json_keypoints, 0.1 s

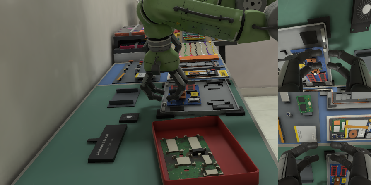R 481 -153 75, 0 0 -100, -100 1 0, 28, tips 19 -22 131, 18 22 131, -18 22 131, -18 -22 130. L 465 124 24, -3 -18 -98, 98 -17 0, 12, tips 18 14 130, 18 -14 131, -18 -14 131, -18 15 130. Base. Camera 419 1044 324, 12 -95 -29, -99 -10 -8
{"right": {"points": [481.0, -152.2, 194.7, 504.9, -152.9, 74.8, 457.2, -152.2, 74.7], "thumb": [18.6, -22.2, 130.7], "index": [18.4, 21.6, 130.5], "middle": [-18.4, 22.4, 130.6], "ring": [-18.4, -22.4, 130.5]}, "left": {"points": [469.4, 146.3, 142.2, 481.2, 121.4, 24.3, 449.4, 127.0, 24.4], "thumb": [18.4, 14.4, 130.3], "index": [18.4, -13.9, 130.6], "middle": [-18.4, -14.1, 130.8], "ring": [-18.4, 14.5, 130.4]}, "base": [0.0, 0.0, 0.000]}

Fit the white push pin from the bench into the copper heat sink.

{"right": {"points": [481.0, -152.3, 194.7, 504.8, -153.0, 74.7, 457.4, -152.3, 74.7], "thumb": [18.5, -22.1, 130.7], "index": [18.4, 21.9, 130.1], "middle": [-18.4, 22.2, 130.5], "ring": [-18.4, -22.2, 130.4]}, "left": {"points": [468.7, 146.9, 134.1, 480.8, 122.0, 16.2, 448.8, 127.6, 16.2], "thumb": [18.4, 14.3, 130.3], "index": [18.4, -14.6, 130.2], "middle": [-18.4, -14.0, 130.8], "ring": [-18.4, 14.4, 130.5]}, "base": [0.1, -0.1, 0.000]}
